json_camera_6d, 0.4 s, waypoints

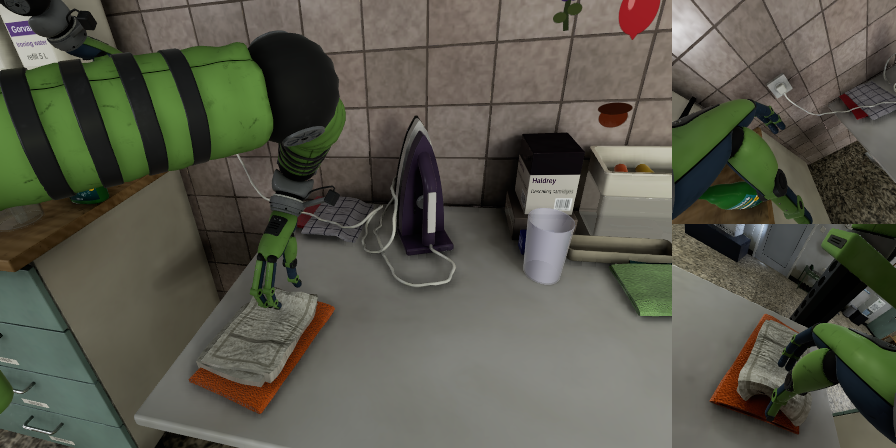R -97 129 789, 7 89 45, -51 42 -75, 60, tips 15 3 145, 23 78 144, 7 79 144. L -433 -231 841, 10 86 49, -26 50 -82, 118, tips 15 27 141, 23 -110 144, 6 -110 144. Camera 1290, -10 -86 -49
{"right": {"position": [-0.097, 0.129, 0.789], "rotation": [0.860, 0.176, -0.479, -0.505, 0.425, -0.751], "gripper": 0.060, "thumb": [0.015, 0.003, 0.145], "index": [0.023, 0.078, 0.144], "middle": [0.007, 0.079, 0.144]}, "left": {"position": [-0.433, -0.231, 0.841], "rotation": [0.960, 0.052, -0.277, -0.265, 0.500, -0.824], "gripper": 0.118, "thumb": [0.015, 0.027, 0.141], "index": [0.023, -0.110, 0.144], "middle": [0.006, -0.110, 0.144]}}

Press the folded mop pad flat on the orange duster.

{"right": {"position": [-0.086, 0.111, 0.804], "rotation": [0.881, 0.157, -0.446, -0.457, 0.524, -0.718], "gripper": 0.060, "thumb": [0.015, 0.003, 0.145], "index": [0.023, 0.078, 0.144], "middle": [0.007, 0.079, 0.144]}, "left": {"position": [-0.433, -0.231, 0.841], "rotation": [0.959, 0.051, -0.277, -0.265, 0.501, -0.824], "gripper": 0.118, "thumb": [0.015, 0.027, 0.141], "index": [0.023, -0.110, 0.144], "middle": [0.006, -0.110, 0.144]}}
